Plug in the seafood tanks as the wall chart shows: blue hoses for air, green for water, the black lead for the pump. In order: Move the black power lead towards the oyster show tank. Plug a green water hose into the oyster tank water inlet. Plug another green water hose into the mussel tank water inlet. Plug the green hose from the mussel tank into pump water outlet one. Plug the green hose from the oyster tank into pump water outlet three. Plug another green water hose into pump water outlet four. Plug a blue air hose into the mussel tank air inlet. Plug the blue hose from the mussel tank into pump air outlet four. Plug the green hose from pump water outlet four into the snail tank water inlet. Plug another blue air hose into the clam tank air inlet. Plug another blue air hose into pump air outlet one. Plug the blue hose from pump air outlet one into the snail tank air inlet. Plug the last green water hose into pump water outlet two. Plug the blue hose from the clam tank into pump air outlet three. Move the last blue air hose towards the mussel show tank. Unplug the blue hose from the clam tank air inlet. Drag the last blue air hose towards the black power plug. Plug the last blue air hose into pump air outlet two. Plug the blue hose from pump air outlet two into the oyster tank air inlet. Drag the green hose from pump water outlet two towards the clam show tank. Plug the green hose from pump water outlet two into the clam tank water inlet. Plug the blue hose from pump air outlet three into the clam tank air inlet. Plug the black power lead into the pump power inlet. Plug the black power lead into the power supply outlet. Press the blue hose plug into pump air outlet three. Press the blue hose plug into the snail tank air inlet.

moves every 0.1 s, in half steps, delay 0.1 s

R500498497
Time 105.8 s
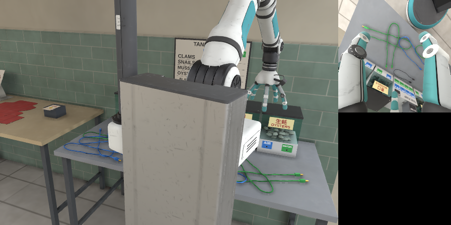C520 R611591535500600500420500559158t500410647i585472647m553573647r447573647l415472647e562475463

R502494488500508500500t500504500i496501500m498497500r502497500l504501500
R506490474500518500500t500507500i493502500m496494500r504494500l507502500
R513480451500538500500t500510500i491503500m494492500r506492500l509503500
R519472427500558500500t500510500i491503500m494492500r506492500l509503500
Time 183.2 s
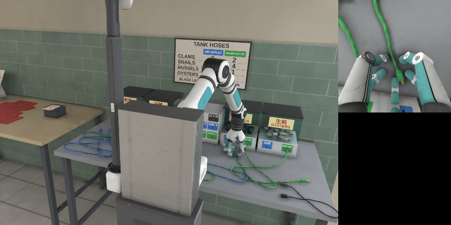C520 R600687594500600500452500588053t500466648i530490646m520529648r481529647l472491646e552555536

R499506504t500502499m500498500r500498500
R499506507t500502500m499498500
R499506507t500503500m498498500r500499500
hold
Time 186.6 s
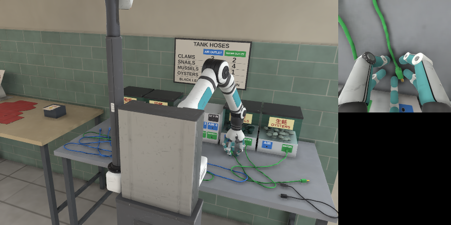C520 R600687596500600501453499588045t500470646i529491646m518524647r481524647l472491646e553556537

Rt500500501r500501500
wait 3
Ri501499500m500501500
Rt500499500r501501500
hold
Ri500499501
Rm499500501
hold
Rr500500501
Rr500499500
Ri501499501
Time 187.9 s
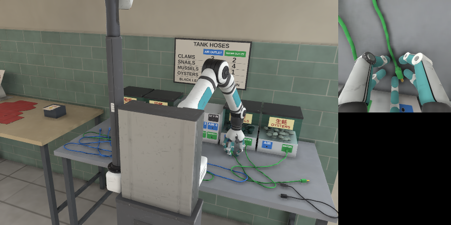C520 R600687596500600500453499588045t500469646i528490647m518524647r482525647l471491646e552556537

hold
hold
Rm499501500
hold
Ri502500500
hold
hold
hold
hold
Ri501500501
hold
hold
hold
R501502496
hold
Ri501499501
Rm501500500
hold
Ri501498501
hold
hold
hold
hold
hold
Ri501497501
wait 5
Ri501497501
hold
hold
hold
Ri501497501
hold
hold
hold
Ri501497501
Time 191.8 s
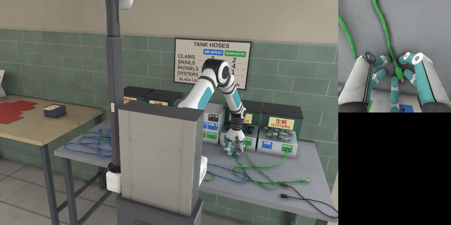C520 R600687596500600500453500588045t500470647i529490647m518525647r482525646l471491646e553556536

hold
hold
Rt500500501
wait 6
Rt500499500i502499501
hold
Ri502500501
hold
hold
hold
hold
Rt500499500i502501501
hold
hold
hold
Ri502501500
hold
Ri502502500
hold
hold
hold
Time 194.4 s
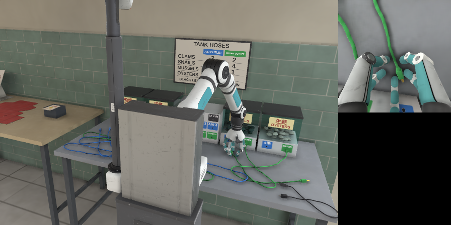C520 R600687596500600500453500588045t500469647i529491647m517525646r482525646l471491646e553556536

hold
Ri500500501
Rm499500500
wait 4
Rt500501500m501500500
hold
hold
R500498497t500497500i503498500m501502500r498502500l497499500
R500494497m501502500
hold
Ri501500500
R498498499
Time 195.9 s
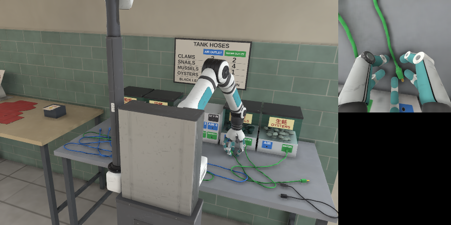C520 R600686596500600500453500588049t500467647i532490647m519526646r481526646l469490646e552556536

Rt500504500i496501500m498497500r502497500l503501500
Rt500505500i495502500m497496500r503496500l504501500
Rt500505500i495502500l504501500
Rt500504498i494502498m497496498r503496498l505502498
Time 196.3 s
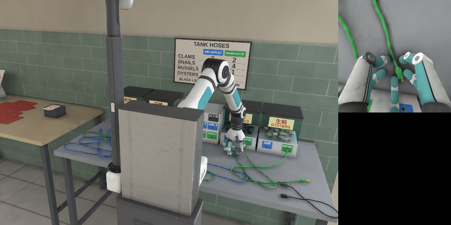C520 R600686596500600500453500588043t500471647i529491647m517524647r482524647l471491646e552556536

Rt500514493i480506490m488483490r512483490l520507490
Rt500501500i499500500m500499500r501499500l501501500
Rt500505498i492503496m495493496r506493496l508502497
Rt500493504i509497505m503507504r498508504l491497505
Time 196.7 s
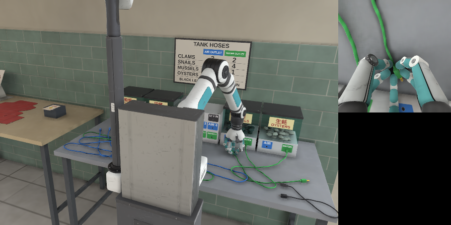C520 R600686596500600500453500588027t500478644i519494643m514516644r486516644l481494643e552556536

Rm502507503r497507503
Rm503508504r497509504
Rm501504502r498504502
Rm500499500r500500501
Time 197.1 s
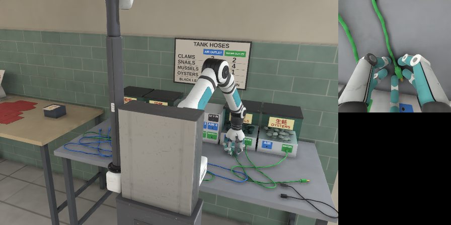C520 R600686596500600500453500588040t500473647i525492647m516523647r484523647l475492646e552556536

Rr500498499
R500498497r501498499
hold
R501498498
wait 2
R500502497
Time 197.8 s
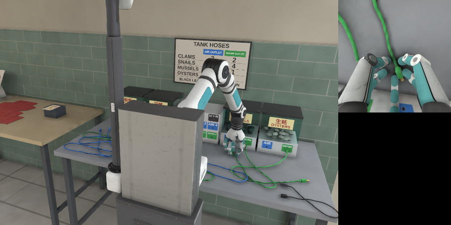C520 R600686596500600500453500588038t500473647i525492647m516522647r484522647l474492646e552556536

R500506497
hold
hold
Rt500504500i496501500m498497500r502497500l503501500
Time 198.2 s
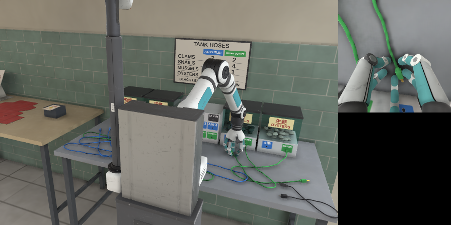C520 R600687596500600500453500588038t500473647i525492647m516522647r484522647l474492646e553556536

Rt500507500i493502500m495494500r504494500l506502500
Rt500510500i490503500m494492500r506492500l509503500
Rt500511500i489504500m499500500r507491500l511503500
Rt500506500i494502500r505495500l505502500
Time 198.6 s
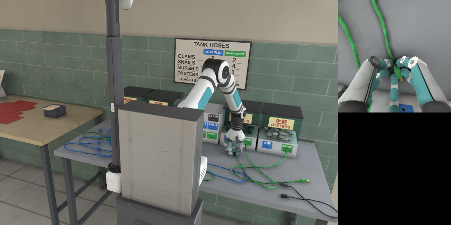C520 R600687596500600501453499588026t500481647i518494647m514517648r486517648l481494647e553556536

Rt500506499i494502499m500503499r506494499l505502500
Rt500505497i493502496m494494497r506495496l505502497
Rt500511494i484504491m488486492r510488491l513504492
Rt500516490i477506485m484479487r515482485l519506487
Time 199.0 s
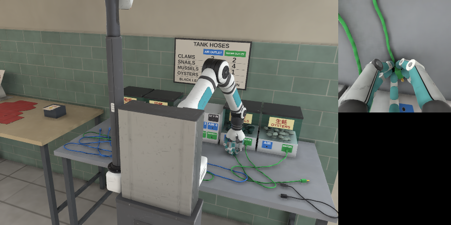C520 R600687596500600501453499588020t500486647i515497647m514518647r489512647l488496645e553556536

Rt500516490i476506484m484480486r516483485l517506488
Rt500513492i478504486r517486487
Rm486485488l513505491
hold
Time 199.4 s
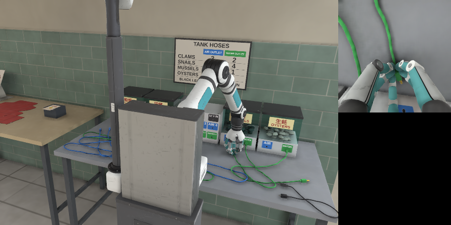C520 R600687596500600500453500588012t500489645i512499645m512512645r487507645l494498642e553556536

hold
Rt500513492
hold
R500492497
R498482499
R487470503500502500500
R474462507500506500500t500512493i481503488m487487489r516488488l511504492
R449462514500510500500t500509495i484502491m489490492r514491491l508503495
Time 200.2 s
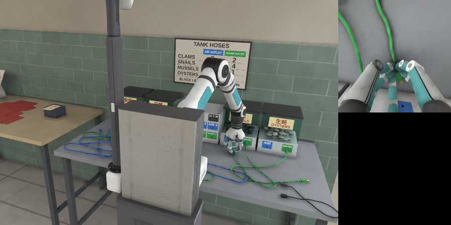C520 R599684596500600500453500588012t500489645i512499645m512512645r487507645l494498642e551554535

R423468524500514500500t500508495i485502492m490490493r513491492l507502496
R403478528500518500500
R393488531500520500500
R389494532502520501500t500510494i483503490m489489492r514490491l508503495
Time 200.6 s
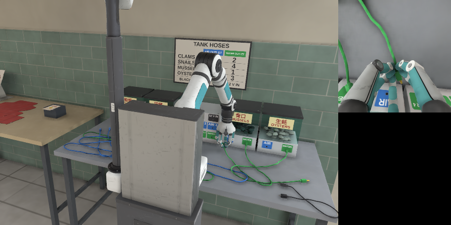C520 R584677601500600500463500593013t500489645i512499646m512512645r487508646l494498642e542549535

R388496534502520501500t500511494i482503489m488488491r515489490l509504494
R388498531504520501500t500511493i481503488m487487490r516489489l510504493
R388498531508520499500t500512493i480504488m487486489r516488488l511504493
R388498531511520499500t500513492i479504487m486486488r517487487l512504492
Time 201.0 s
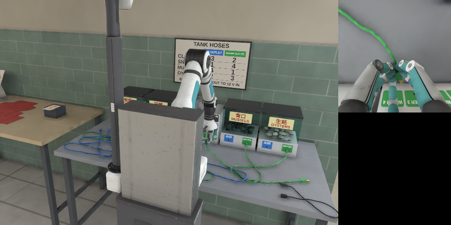C520 R559677609501600502477499597012t500489645i512499646m512512645r487508646l494498642e531546537

R386498533513522497500t500512493i481503488m487487490r516488489l510504493
R389500532514520499500t500510494i483503489m488489491r515490490l508503494
R392504532514520499500i483503490l508503495
R405508535514518499500i484503490m489489492r514491491
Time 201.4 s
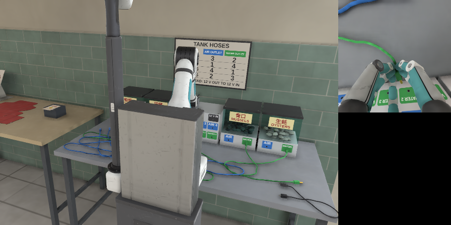C520 R538677616504600509491492599012t500489645i512499646m512512645r487508646l494498642e519544538

R421512538513516500500t500509494m489490492l507503495
R453514541510514501500
R482514543508508499500t500509495i484502491
R502512535507504501500t500510494i483503490m488489491r514490490l508503495
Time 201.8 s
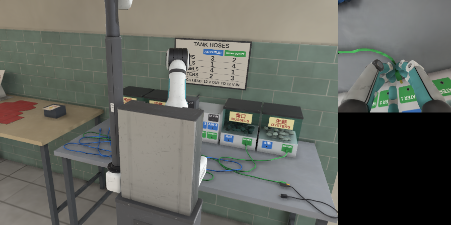C520 R518679626508598518505482598012t500489645i512499646m512512646r487508646l494498642e512546542

R509506523
R507502511
R504500501t500511494i482503489m488488491r515489490l509503494
Rt500510494i484503490m489489491r514491491l507503495
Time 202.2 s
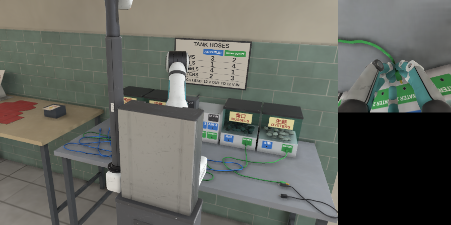C520 R518682632508598520507479598012t500489645i512499646m512512646r487508646l494498642e512550545

Rt500509495i484503491m489490492
Rt500510494i483503490m488489491r514490490l508503495
Ri484503490m489490492r514491491l507503495
hold
hold
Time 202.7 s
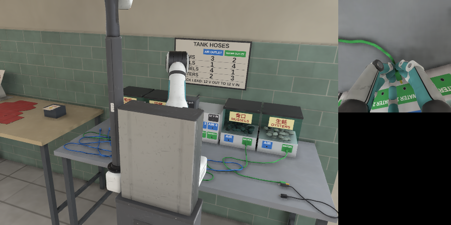C520 R518682632508598521507479598012t500489646i512499646m512512646r487508646l494498642e512550545

hold
R507494516500506500500
R511490533502510501500
R510494532l507503496
R509500521i483503490m488489491r514490490l508503495
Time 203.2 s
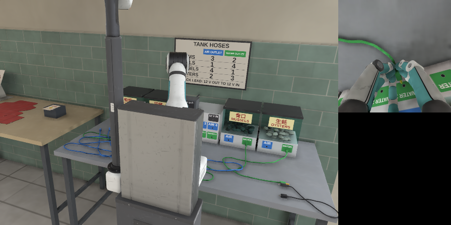C520 R520681636508597521510479597012t500489646i512499646m512512646r487508646l494498642e512551547

R507500514t500511493i482503489m488488490r515489489l509503494
R505498509
R503492503503500500500t500509494i484503490m489490492r514491491l507503495
R502484501507500498500t500511494i482503489m487488491r515489490l509503494
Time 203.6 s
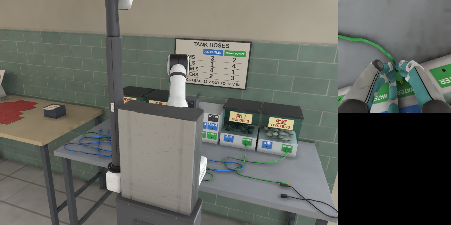C520 R521681640508598521511479597012t500489646i512498646m512511645r488508646l494498642e513554549

R502478501511500496500t500513493i480504487m486487489r516487488l511504493
R503478503514500493500t500514491i478505485m485485487r517486486l513505491
R503482503515502494500t500514491
R502490504514502496500
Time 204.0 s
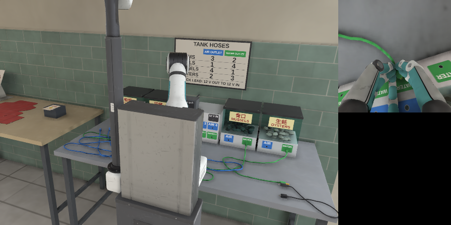C520 R521679640510596525510474596012t500489646i512498646m513511646r488507646l495498642e512551546

R502492504510500498500m484485487
hold
hold
R503492505
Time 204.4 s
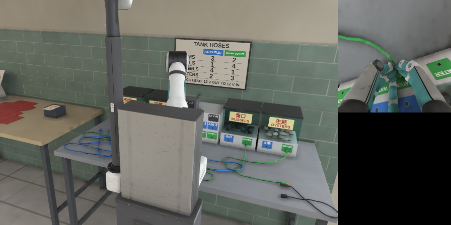C520 R521678640513594531510467594012t500489646i512498646m513511646r488507646l496499641e512550545

hold
hold
R502490504512500495500
R503488505522500492500
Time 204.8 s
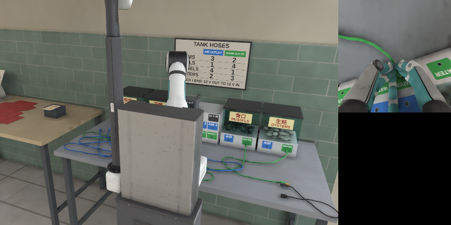C520 R521678640513594531510468594012t500489646i512498646m513511646r488507646l496499641e512550545

R503490505518500494500
R504490508513500497500
R508492515
R509494521
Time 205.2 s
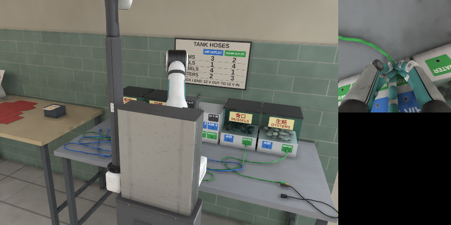C520 R522677641516590541508457590011t500488646i512498646m512510645r489507645l497499641e511548544

R509494523
R511494525
R509494518
Rl510505492
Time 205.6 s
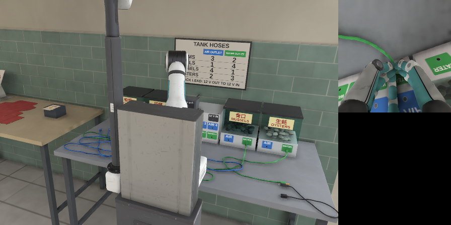C520 R522677643516590541508457590011t500487646i512497646m512508645r488506645l497497641e511549545

hold
hold
R505494507t500514492i481506487m488489490r515490489l508505494
R501496498t500502496i495502494m496500496r507501496l495500500
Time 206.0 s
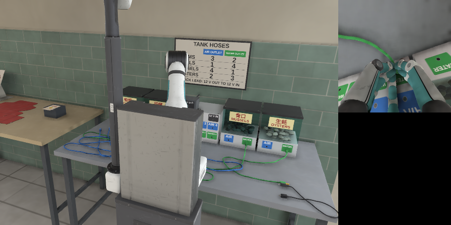C520 R522677643516590541508458590011t500487646i512496646m512508645r488506645l497497641e511549545

R500496494t500486500i513496500m505513501r494514501l478494505
R501494493t500480501i520493501m509518502r490519501l471492506
R497494485t500479502i521493502m509519503r491519502
R494490482500500500500t500484501i512496501m505510502r492517502
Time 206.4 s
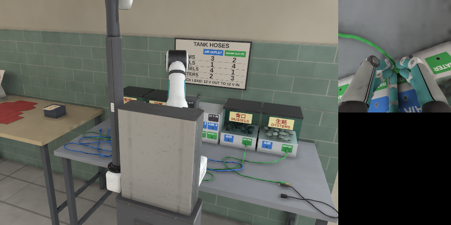C520 R522677642516589542508456590028t500476646i521494645m515518645r486514645l481493644e511548544

R495484481494500500500t500491500r495515502
R495478481489500504500r496512501
R491468482484500507500
R489460483481500507500t500504500r501498500
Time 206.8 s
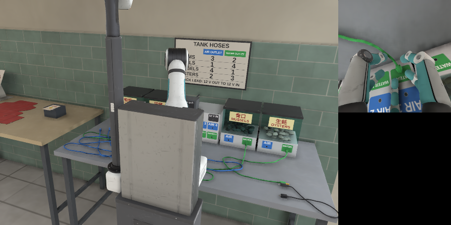C520 R521674638516591539509459591058t500461646i533490646m520528647r479532647l468490646e511546541

R487460484481500507500t500505500r502494500
R489468488486500507500
R494482495492500504500t500502500
hold
